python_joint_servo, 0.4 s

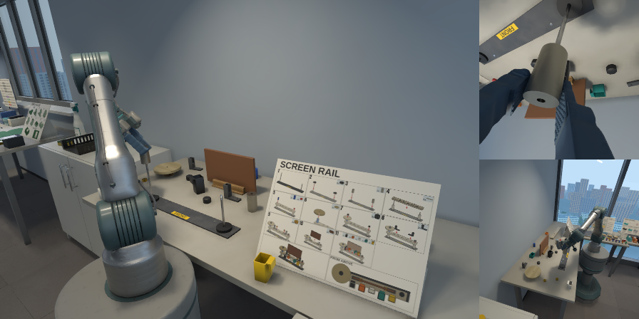R joints -78 27 87 -34 81 120, 272 493 229, 49 -31 -81, 52 85 -1, 36. Torso joints 63. Base. Camera -128 -716 588, 55 77 -34, 80 -60 -7
arm.servo_j([-1.364, 0.478, 1.519, -0.586, 1.417, 2.087])
arm.gripper.move(0.036)
torso.move(0.063)
base.move(0.000, 0.000, 0.000)

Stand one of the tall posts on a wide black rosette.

arm.servo_j([-1.364, 0.536, 1.593, -0.601, 1.309, 2.161])
arm.gripper.move(0.026)
